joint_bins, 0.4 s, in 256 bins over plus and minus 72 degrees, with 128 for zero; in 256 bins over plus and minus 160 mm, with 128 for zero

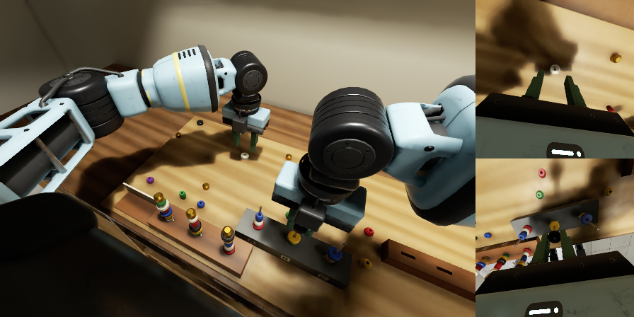R joints 128 14 -91 111 97 -88 98, 389 7 925, 0 0 -100, -2 -100 0, 22. L joints 113 34 -83 83 83 -92 48, 590 207 864, 1 0 -100, 0 -100 0, 40. Torso joints 367. Base. Camera 199 35 1268, 61 30 -74, 45 -90 0

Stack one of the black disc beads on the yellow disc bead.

123 128 123 128 121 132 129 39 128 128 128 128 128 128 128 94 128 128 128 128
